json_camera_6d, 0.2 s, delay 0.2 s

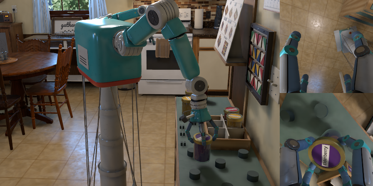R 242 178 1210, 15 97 17, 11 -19 98, 63, tips 0 -40 123, 38 0 122, 0 37 122, -39 0 122. L 33 -341 2137, 2 95 32, 83 16 -53, 126, tips 0 73 123, 73 0 123, 0 -73 123, -73 0 123. Base. Camera 687, -2 -95 -32
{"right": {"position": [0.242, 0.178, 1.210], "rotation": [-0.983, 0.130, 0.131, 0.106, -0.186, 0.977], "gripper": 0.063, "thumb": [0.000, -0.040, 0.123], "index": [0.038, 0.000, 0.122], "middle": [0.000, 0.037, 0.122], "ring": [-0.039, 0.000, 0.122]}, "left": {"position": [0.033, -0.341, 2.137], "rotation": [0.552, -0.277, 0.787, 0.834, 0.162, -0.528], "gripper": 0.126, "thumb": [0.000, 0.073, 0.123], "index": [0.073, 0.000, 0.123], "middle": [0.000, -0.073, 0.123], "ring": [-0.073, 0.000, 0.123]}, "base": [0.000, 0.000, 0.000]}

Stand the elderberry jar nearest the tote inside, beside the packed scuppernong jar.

{"right": {"position": [0.266, 0.113, 1.229], "rotation": [-0.987, 0.155, 0.031, 0.001, -0.192, 0.981], "gripper": 0.048, "thumb": [0.000, -0.016, 0.115], "index": [0.006, -0.002, 0.111], "middle": [0.000, 0.007, 0.111], "ring": [-0.007, -0.002, 0.110]}, "left": {"position": [0.032, -0.341, 2.137], "rotation": [0.552, -0.277, 0.787, 0.834, 0.162, -0.528], "gripper": 0.126, "thumb": [0.000, 0.073, 0.123], "index": [0.073, 0.000, 0.123], "middle": [0.000, -0.073, 0.123], "ring": [-0.073, 0.000, 0.123]}, "base": [0.000, 0.000, 0.000]}
